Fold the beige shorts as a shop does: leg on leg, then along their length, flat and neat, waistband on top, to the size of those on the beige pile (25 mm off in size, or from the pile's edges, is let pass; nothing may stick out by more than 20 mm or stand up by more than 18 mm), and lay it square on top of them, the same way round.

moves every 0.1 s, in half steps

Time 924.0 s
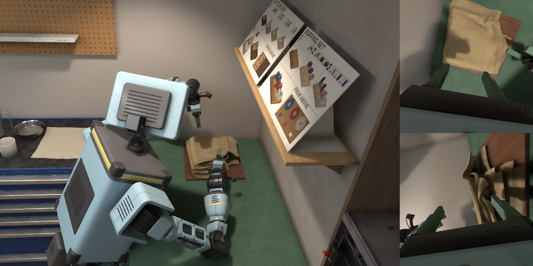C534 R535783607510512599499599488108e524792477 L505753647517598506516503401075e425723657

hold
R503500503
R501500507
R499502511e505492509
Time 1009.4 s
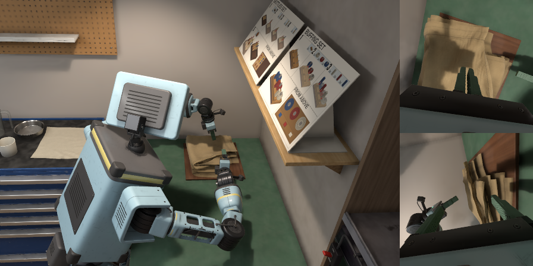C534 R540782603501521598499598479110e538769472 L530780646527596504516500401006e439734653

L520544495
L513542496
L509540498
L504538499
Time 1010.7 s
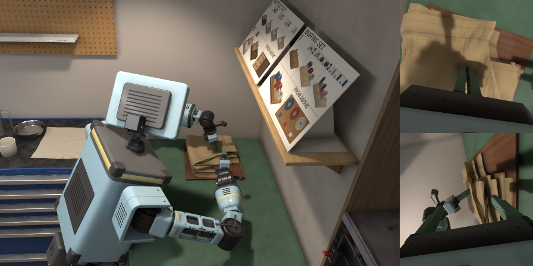C534 R540782603501521598499598479110e538769472 L533797645529596505516500401006e442741652

L503504492
L502502490
L502502487
L502502487
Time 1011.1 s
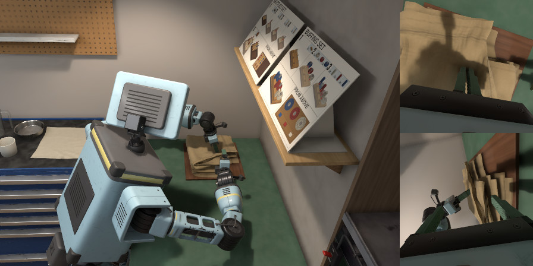C534 R540782603501521598499598479110e538769472 L534797643529596505516500401006e443741652

L502500487
L502500487
L503500489
L503500492
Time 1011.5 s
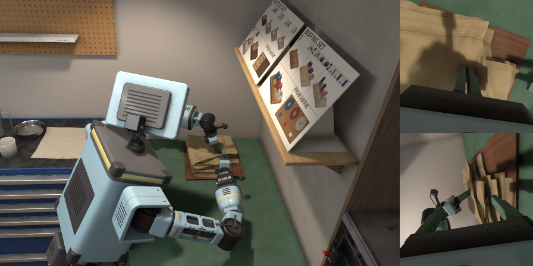C534 R540782603501521598499598479110e538769472 L534797640529596505516500401006e444742651

L502500496
L500500497499500499500
hold
hold
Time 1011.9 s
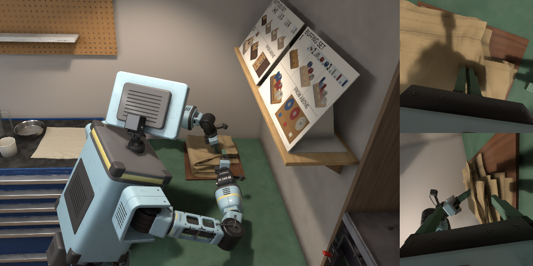C534 R540782603501521598499598479110e538769472 L535797640529596504516500401006e443742651

hold
hold
L499490501
L497478500
L494470497
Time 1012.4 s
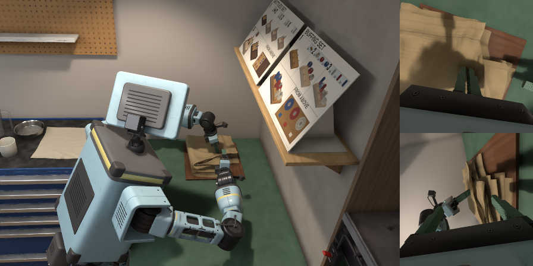C534 R540782603501521598499598479110e538769472 L534794640529596504516500401006e443741651

L489470494
L479470492501500501500
L467474490
L461482490500500503500e470486514
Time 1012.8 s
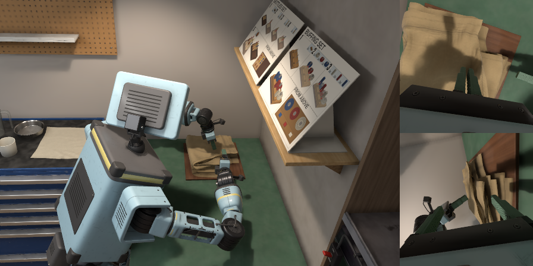C534 R540782603501521598499598479110e538769472 L529788638529596505516500401006e440738653

L459490491498500504500e471488513
L461498492498500504500e477494510
L464504493498500504500
L468508494498500504500
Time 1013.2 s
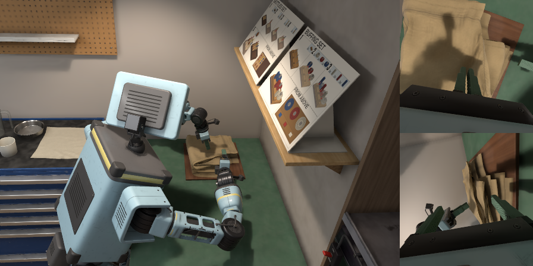C534 R540782603501521598499598479110e538769472 L520788636526597504516500401006e434737656

L475508496498500504500
L486504496
hold
L500500500
hold
R499500499
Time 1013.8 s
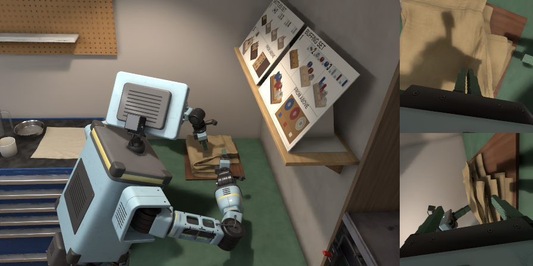C534 R540782603501521598499598479110e538769472 L518789635524597503516500401006e432737657

R499502493 L506496497
R498504486 L512494492
R495504480499498499500 L519490488499502499500
R493506477 L523490484
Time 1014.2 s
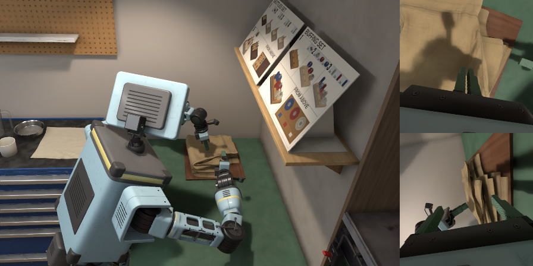C534 R540782600501522598500598478110e538770469 L521787634525597503515499401006e434737656

R494506473 L528490483496500498500
R493508469 L532492482494500497500
R493506469497498500500 L535494479494502497500
R493508471 L538498476494502497500
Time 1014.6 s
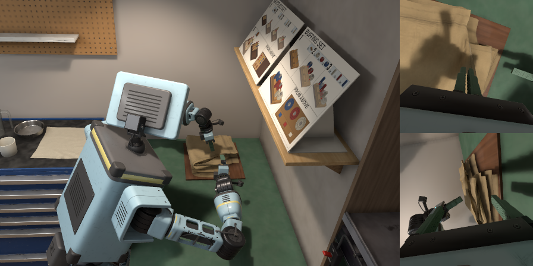C534 R538784593500523597501597477110e537771463 L528786629527596499514495401006e440737653

R494506473499498499500 L542506472496502496500
R493508474499498499500 L545512472495502494500e531504483
R495506477 L539516475495502494500
R495504483 L532518482496502496500
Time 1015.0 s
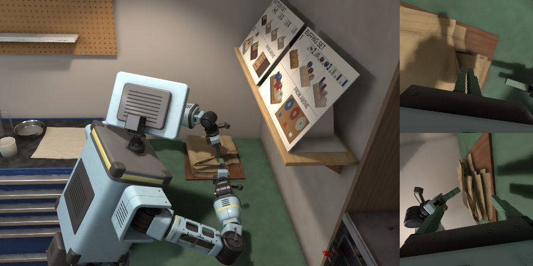C534 R537785588500524597502597476110e537771457 L537789624530595495513491401006e447738649

L519524488
R499500499 L509526495
L501532499
L501532499
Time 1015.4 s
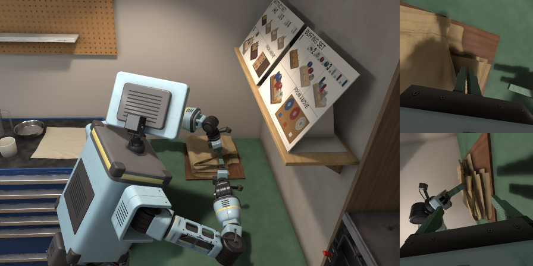C534 R537785587500524597502597476110e537771456 L539794623531595494513490401006e449741648

L501526499
L501522499
L500514494
L500506492
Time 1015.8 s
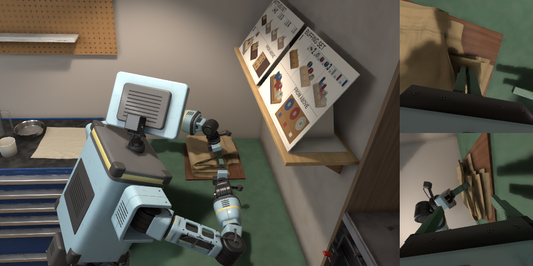C534 R537785587500524597502597476110e537771456 L539799622531595494512490401006e449744648

L501502489
L501500486
L504500486
L503500489
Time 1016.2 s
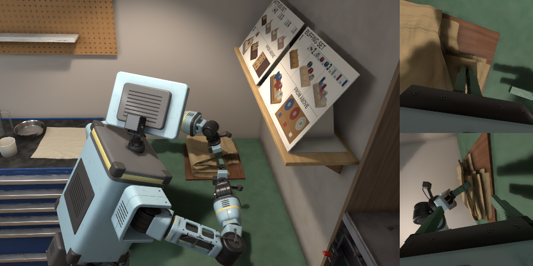C534 R537785587500524597502597476110e537771456 L539799619531595495512490401006e450744647

L500500494
hold
L500500500
hold
L500498500
L500490500
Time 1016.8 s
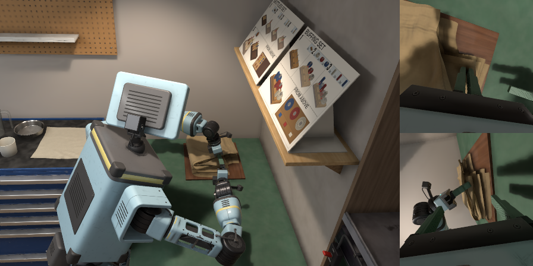C534 R537785587500524597502597476110e537771456 L539799618531595495512490401006e451744647

L499482501
L499474501e499482501
L496468501e497478503
L496468501
